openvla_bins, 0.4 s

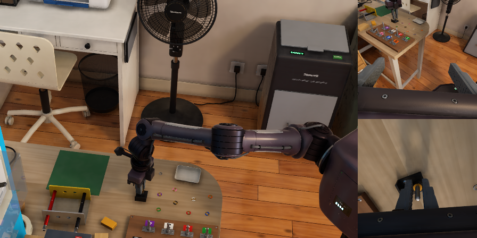R -134 242 1966, -6 71 70, 40 -62 67, 15. L 359 440 1480, -47 -29 83, 87 -27 40, 110. Camera 1577, 5 -72 -70

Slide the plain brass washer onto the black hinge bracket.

128 128 128 128 128 128 70 128 128 128 128 128 128 255
